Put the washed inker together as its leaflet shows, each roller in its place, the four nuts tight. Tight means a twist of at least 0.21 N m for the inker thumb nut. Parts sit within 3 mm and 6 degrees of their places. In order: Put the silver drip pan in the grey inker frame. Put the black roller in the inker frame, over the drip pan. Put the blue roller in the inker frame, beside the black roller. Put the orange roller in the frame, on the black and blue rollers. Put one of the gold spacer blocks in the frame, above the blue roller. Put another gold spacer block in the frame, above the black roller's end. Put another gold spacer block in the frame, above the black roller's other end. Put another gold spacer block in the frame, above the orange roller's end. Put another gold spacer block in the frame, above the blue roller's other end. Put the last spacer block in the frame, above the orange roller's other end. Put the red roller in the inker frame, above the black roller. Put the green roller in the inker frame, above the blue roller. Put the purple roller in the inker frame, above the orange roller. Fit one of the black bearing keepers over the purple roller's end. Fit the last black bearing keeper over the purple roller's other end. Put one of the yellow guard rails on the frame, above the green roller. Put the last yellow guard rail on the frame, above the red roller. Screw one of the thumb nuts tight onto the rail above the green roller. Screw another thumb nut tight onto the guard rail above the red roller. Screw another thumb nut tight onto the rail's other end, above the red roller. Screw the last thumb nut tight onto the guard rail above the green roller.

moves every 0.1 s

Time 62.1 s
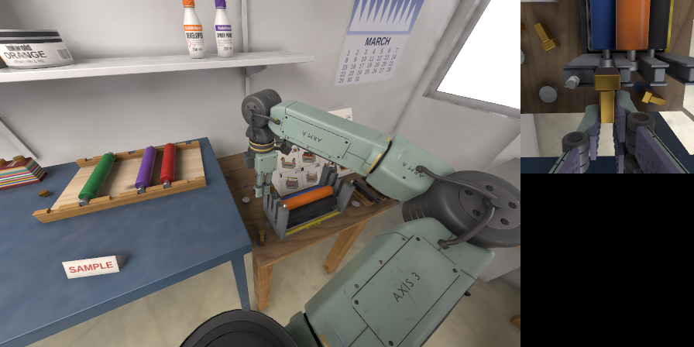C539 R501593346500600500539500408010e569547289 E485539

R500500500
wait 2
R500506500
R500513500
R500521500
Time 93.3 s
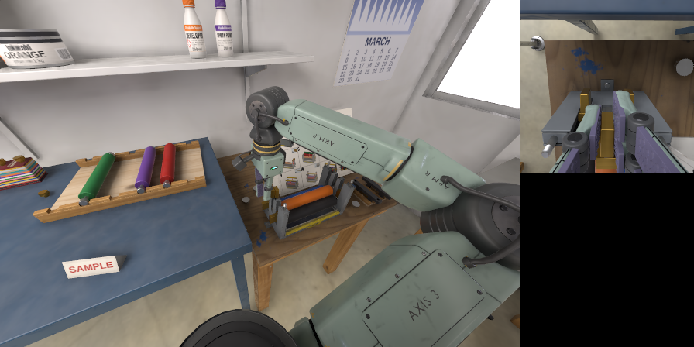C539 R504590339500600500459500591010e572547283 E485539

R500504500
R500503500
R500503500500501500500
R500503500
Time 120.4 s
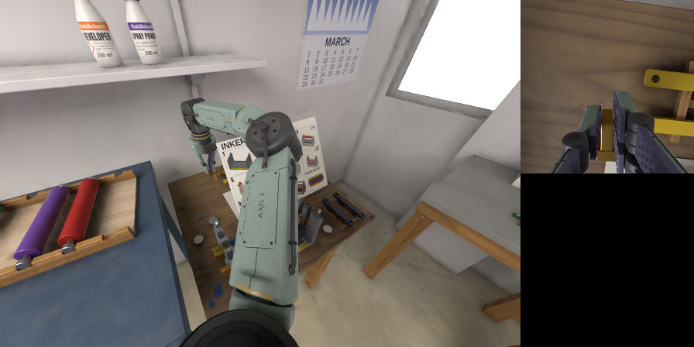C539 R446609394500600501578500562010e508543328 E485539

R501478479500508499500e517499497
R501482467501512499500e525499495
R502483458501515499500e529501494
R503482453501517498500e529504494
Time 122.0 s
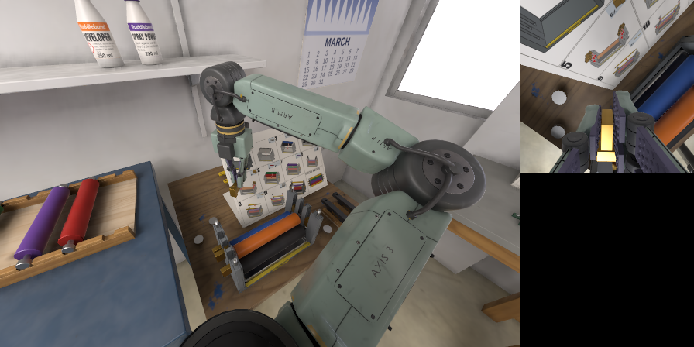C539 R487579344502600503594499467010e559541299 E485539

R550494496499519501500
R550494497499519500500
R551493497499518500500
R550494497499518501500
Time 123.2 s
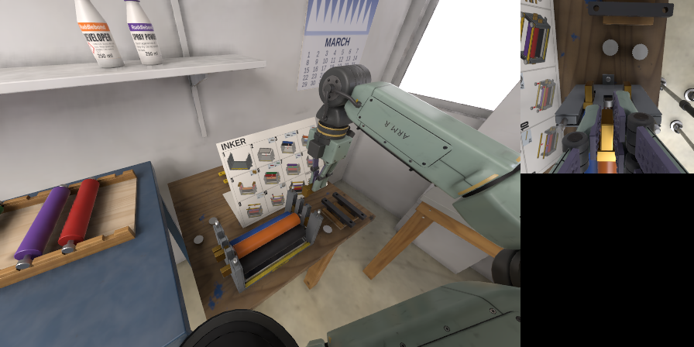C539 R540581341500600500552500415010e578545263 E485539

R501521500
R500513500
hold
hold
hold
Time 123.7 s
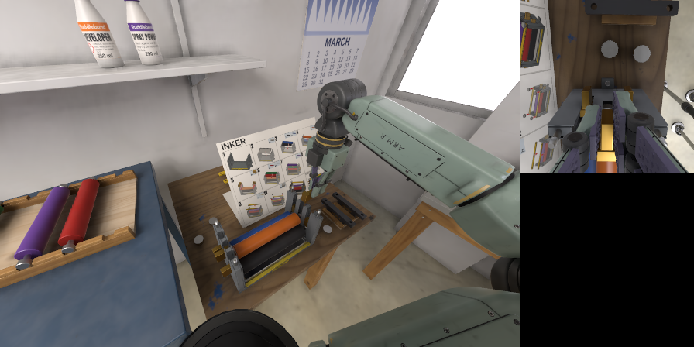C539 R540586341500600500552500415010e579548262 E485539

R500502500
R500505500
R500506500
R500505500
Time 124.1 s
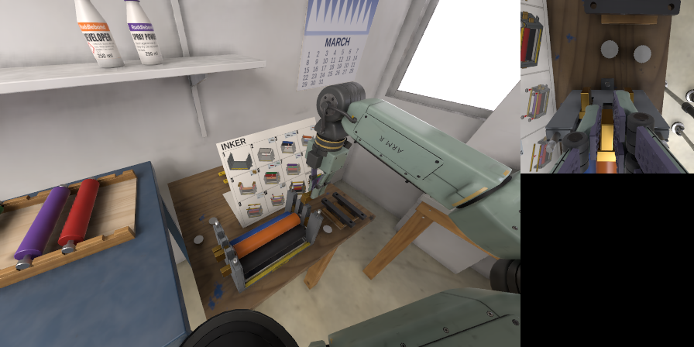C539 R540588341500600500552500415010e580548262 E485539

R500503500
R500503500
R500503501
R499504501
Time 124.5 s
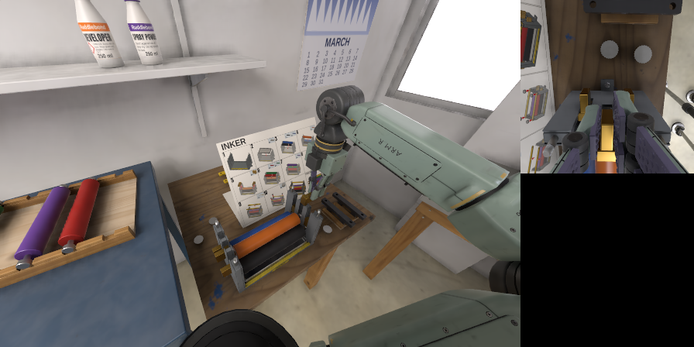C539 R541589341500600500553500415010e580549262 E485539

hold
R499501500
hold
hold
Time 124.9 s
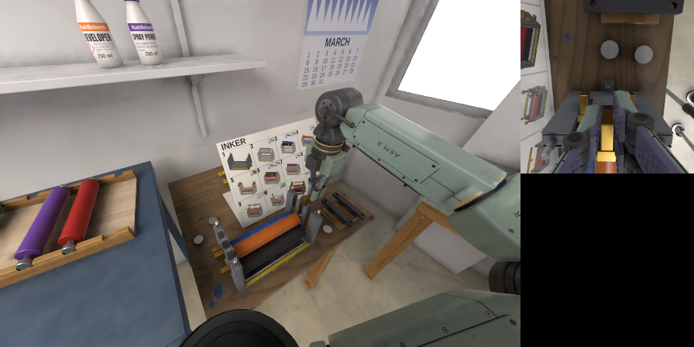C539 R540590341500600500553500415010e580549262 E485539

R500506500
R500513500
R500519500
R499522500
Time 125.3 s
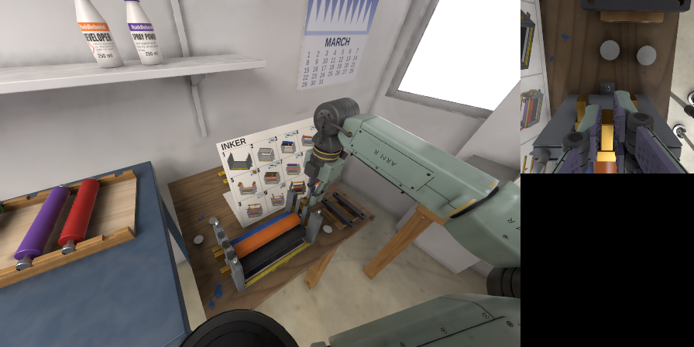C539 R540596341500600500553500415010e581552262 E485539

R499519500
R499513500
R499507500
hold
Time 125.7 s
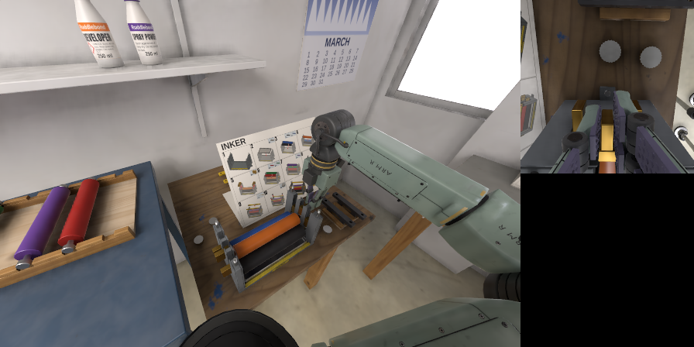C539 R540601341500600500553500415010e582554262 E485539

hold
R499501500500500500521
hold
hold
hold
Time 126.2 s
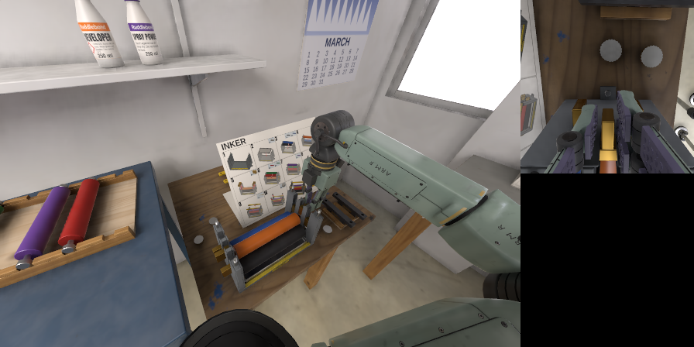C539 R540602341500600500553500415021e582555262 E485539

R501499500
hold
R500498500
R500490500
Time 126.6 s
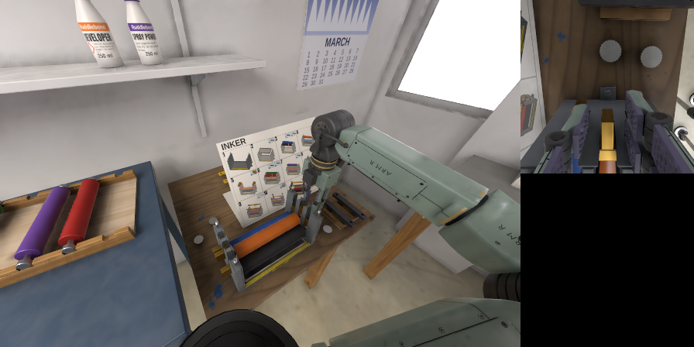C539 R540601341500600500553500415032e582554262 E485539

R500479500
R500466500
R499457500
R495461500499499500500e493484506
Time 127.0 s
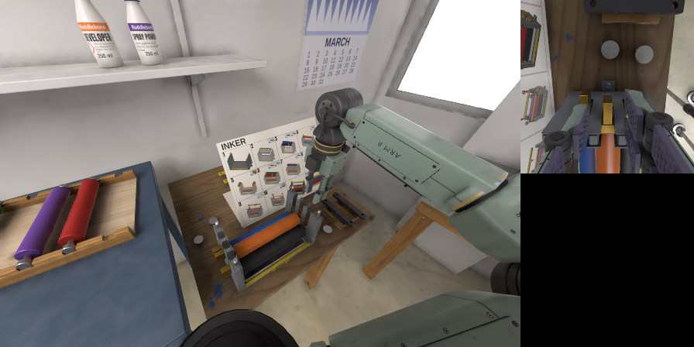C539 R540590341500600501553500415032e580548262 E485539

R490470499499497500500
R477482497500493500500
R462491495500490500500
R450496494500487500500
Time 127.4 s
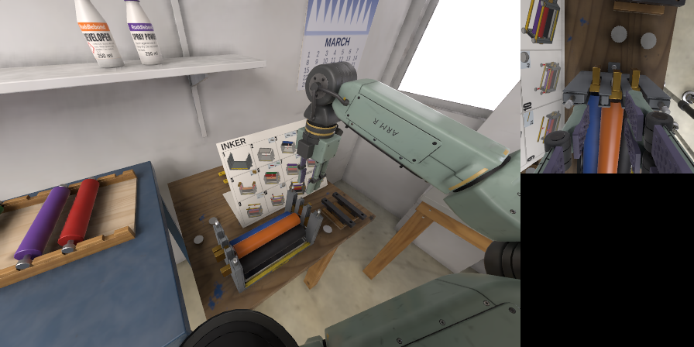C539 R531579340500600500560500420032e577543266 E485539

R442497494500484500500e489495529
R441497494500483500500e488500535
R440497493499483501500e484498537
R438498493499483501500e480497540
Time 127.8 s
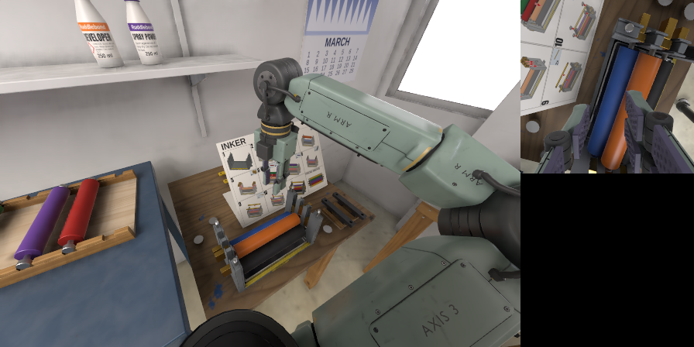C539 R506577337500600500578500437032e571541280 E485539

R439498493500484501500e476497541
R441497493500484501500e472494539
R441497493500484501500e468491537
R440497493500483501500e462489536
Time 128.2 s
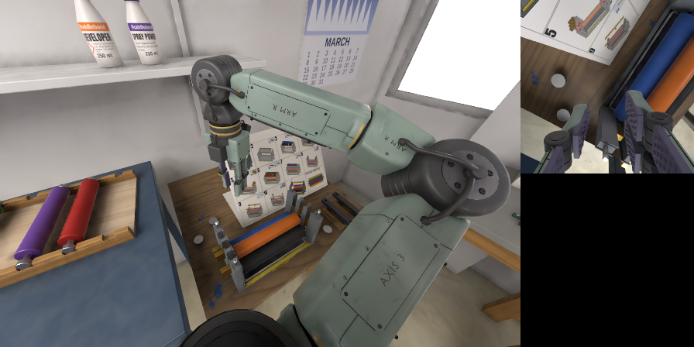C539 R479576333500600500591500458032e559538297 E485539

R440497493500483500500e460489534
R440497493500484501500e456496536
R439497493500484501500e452506540
R441498494500484501500e449506535
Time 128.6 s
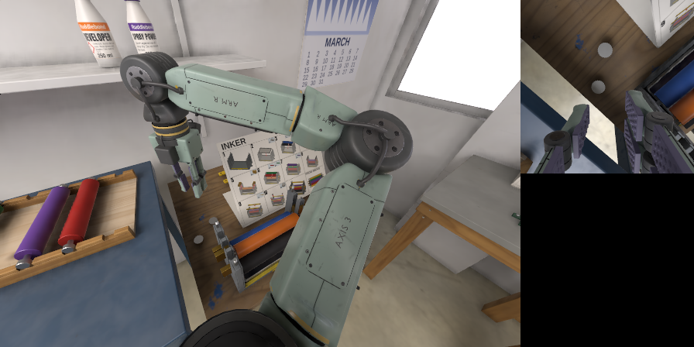C539 R454575330501600499598499481032e539536313 E485539

R440498493500483501500e447499527
R439497493501483501500e445496521
R439497493501483501500
R439497493500483501500
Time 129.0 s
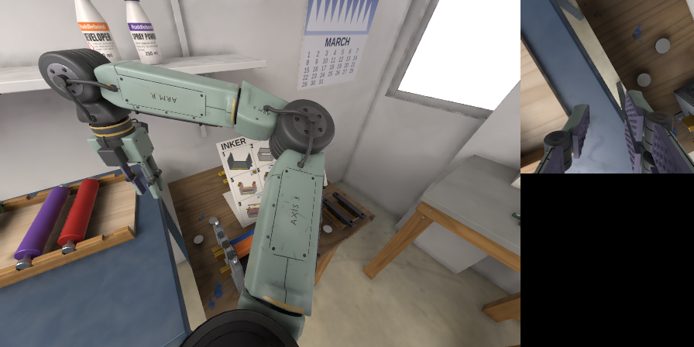C539 R428573327500600500600500506032e515535323 E485539

R441497494500484501500
R440497494501484501500
R440498494501484501500
R444499494501484501500
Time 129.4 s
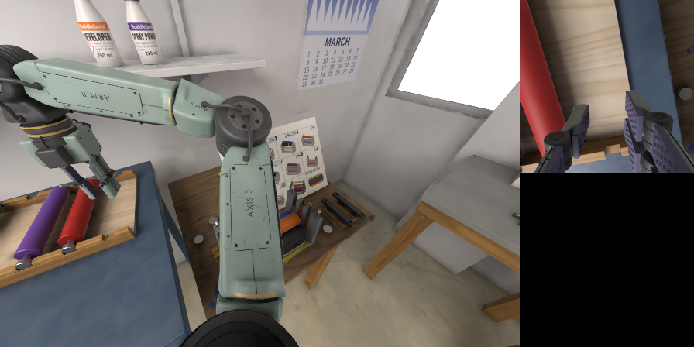C539 R402572323501600499595500530032e489535324 E485539

R449500495501486501500
R461502497501490501500
R474504498500493501500
R488503500
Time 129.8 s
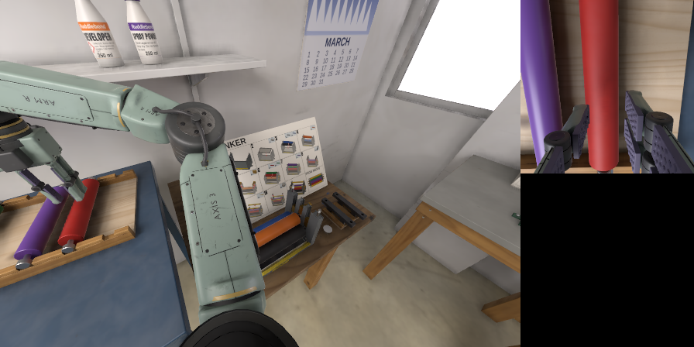C539 R385573321501600499589500546032e471537321 E485539

R497501501501499501500
hold
R501500501
R501501501500500500523
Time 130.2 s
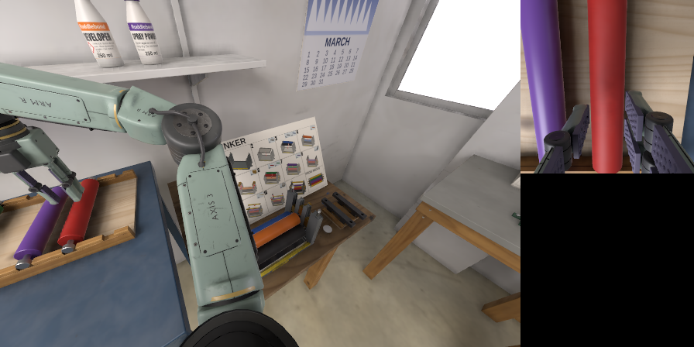C539 R384573321500600500589500546032e471537321 E485539

R501507500
R500515500
R500522500
R500525500
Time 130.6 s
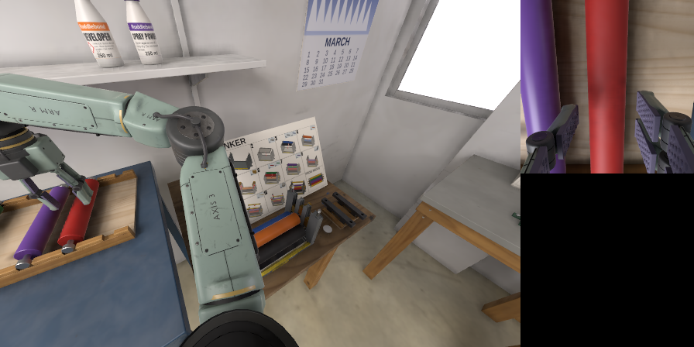C539 R384579321500600500589500546054e472539323 E485539

R501522500
R501515500
R500508500
hold
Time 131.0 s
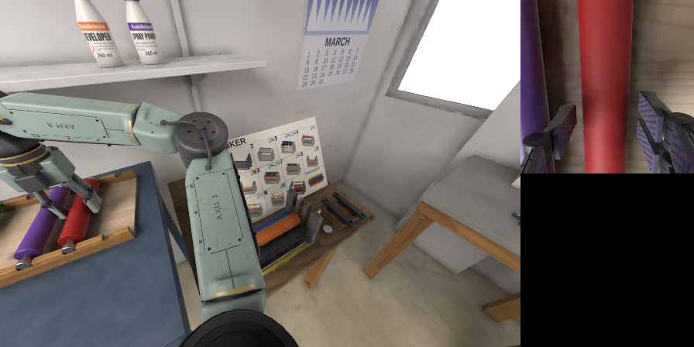C539 R384586321500600500589500546055e473542325 E485539

hold
hold
R500499500500500500460
R500500500500500500460
R500500500500500500460
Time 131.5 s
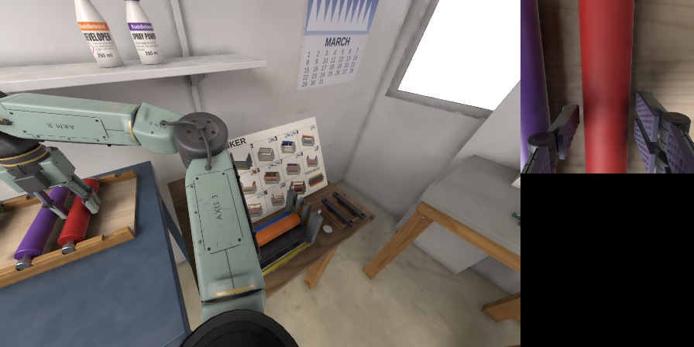C539 R384586321500600500589500546050e473542325 E485539

R500500500500500500460
R500500500500500500460
R500500500500500500490
R500500500500500500490
R500500500500500500490
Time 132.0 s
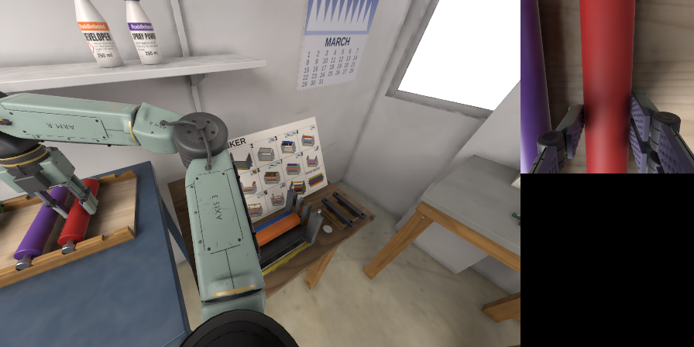C539 R384586321500600500589500547039e473542325 E485539

R501494500
R501484501
R502474500
R505468498500502500500e500490495
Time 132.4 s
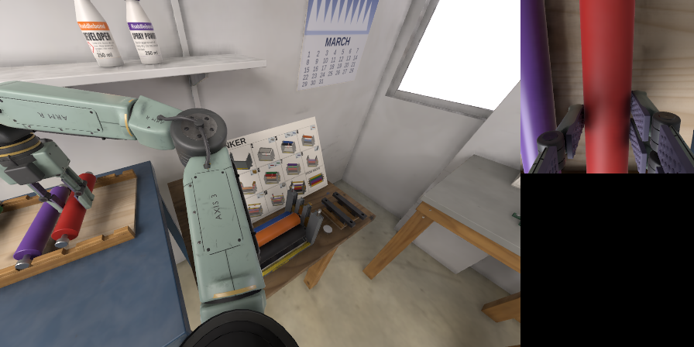C539 R385579321500600500589500546039e472540323 E485539

R515473498500505500500e511490498
R529485498500510500500
R543494497500515500500
R554497496500519500500e553499507
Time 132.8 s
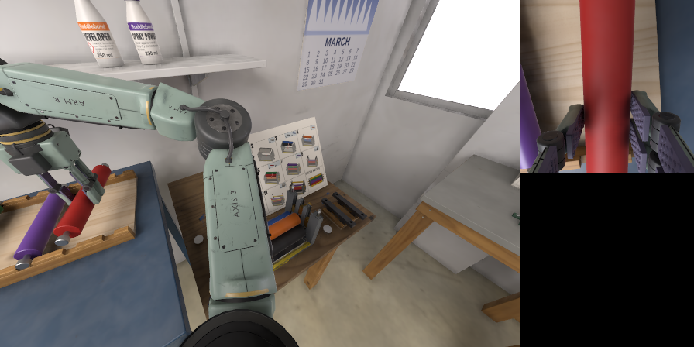C539 R396574320500600500594500533039e483536324 E485539

R561498495500521500500e557507508
R562498495499521500500e559506502
R562499495499521499500e560500494
R562499495499521499500e560498488
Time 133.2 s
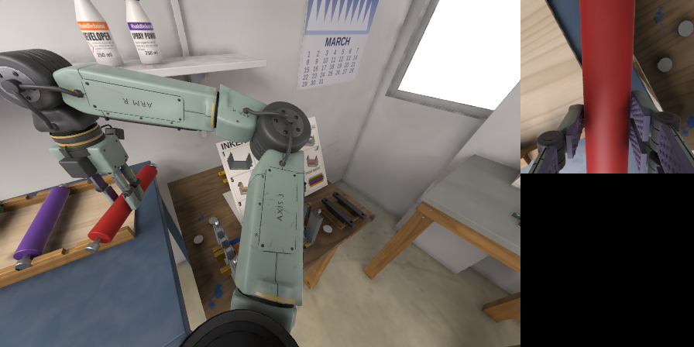C539 R422573318499600500600501503039e509537325 E485539

R563499495500521499500e561499483
R562499495499521499500
R563499495499522499500
R562499495499522499500
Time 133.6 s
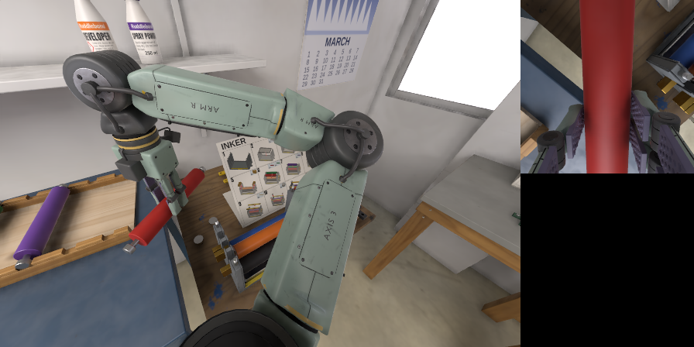C539 R451573316499600500595501468039e535538316 E485539

R562499495500522499500
R563499494500522499500e556505456
R564500494499521499500e553509452
R562500495499521499500e546514453
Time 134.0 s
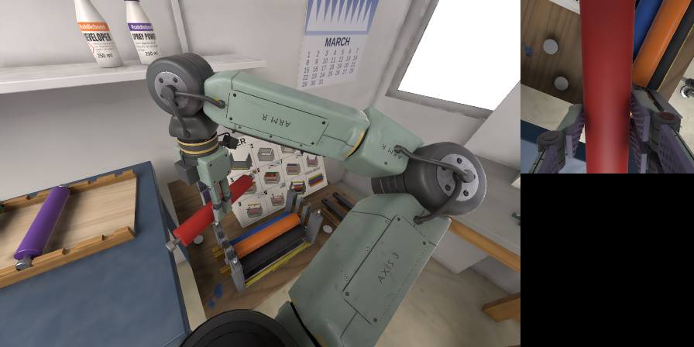C539 R475574314499600500582501443039e559541298 E485539

R562501496500522499500e542514447
R561501495500521500500e537509439
R554503495500518500500e528500436
R542505496499515499500e518499449
